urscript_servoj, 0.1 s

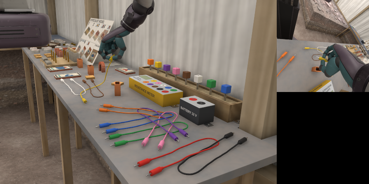R joints 34 67 55 103 -25 58 -114, 394 113 150, 1 3 -100, -78 63 1, 0, tips 18 39 105, 20 59 107, 6 45 62, -10 43 56, -22 42 51. Torso joints 868. Base. Camera 28 -824 352, 43 85 -31, 89 -45 1
servoj([0.5939, 1.1710, 0.9515, 1.7964, -0.4368, 1.0046, -1.9865])
rq_move(255)
set_thumb([0.018, 0.039, 0.105])
set_index([0.020, 0.059, 0.107])
set_middle([0.006, 0.045, 0.062])
set_ring([-0.010, 0.043, 0.056])
set_little([-0.022, 0.042, 0.051])
set_torso([0.868])
set_base([0.000, 0.000, 0.0000])

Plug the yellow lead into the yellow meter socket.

servoj([0.7870, 1.1582, 1.0593, 1.8633, -0.3743, 0.7978, -1.9957])
set_thumb([0.021, 0.057, 0.092])
set_index([0.022, 0.041, 0.095])
